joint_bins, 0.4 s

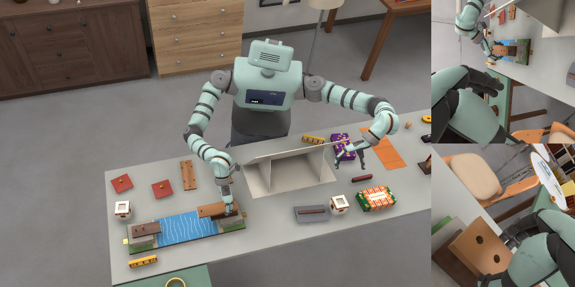R joints 79 35 -30 74 74 -98 44, 706 -139 120, 2 -8 -100, 93 36 -1, 45, tips 13 10 105, 18 67 105, 3 67 106. L joints 97 82 -46 78 -92 97 75, 606 318 334, 53 4 -85, 1 100 6, 81, tips 12 9 104, 18 -87 104, 4 -88 105. Torso joints 141. Base. Camera 1451 -109 1445, -63 -6 -78, -10 99 0

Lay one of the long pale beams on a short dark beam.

124 127 127 129 124 132 127 93 128 128 128 128 128 128 128 128 128 128 128 128 128 128 128 128 255 128 128 128 128 128 128 128 128 128 128 128 128 128
